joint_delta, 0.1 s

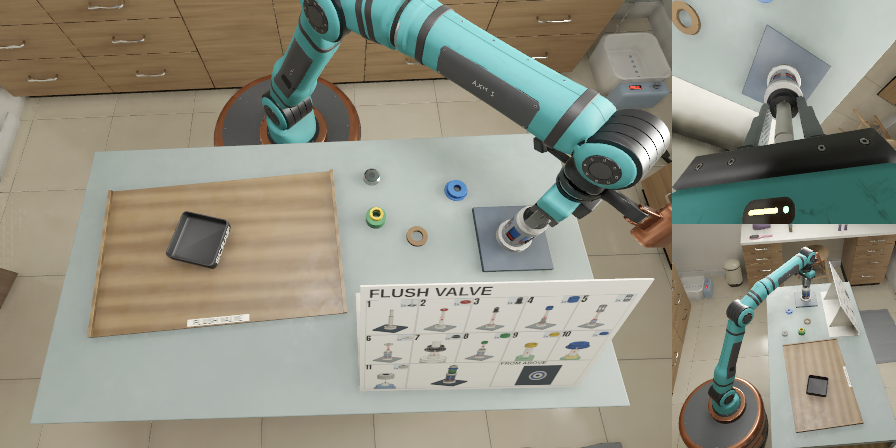R joints -7 22 65 0 93 1, 869 97 1022, 0 0 -100, -10 100 0, 36. Base. Camera 868 -363 1688, -31 20 -93, 60 80 -3

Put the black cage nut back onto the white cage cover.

R499500500495499386518 B500500500
